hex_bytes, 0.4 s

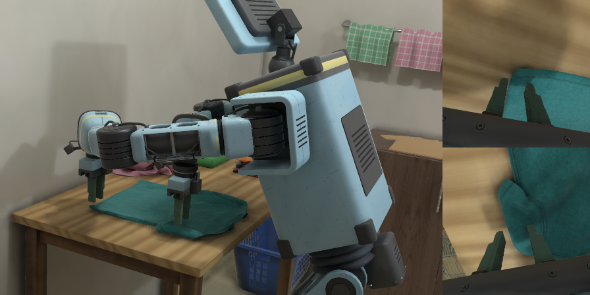R -58 607 1504, 0 100 -1, 35 1 94, 36. L -316 614 1633, 0 100 -1, 38 1 92, 27. Base. Camera 1461, 2 26 97, 100 -8 0

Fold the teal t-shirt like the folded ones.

7F67EF8FD800800800AB57EE80C8D4800800800C0F800800800
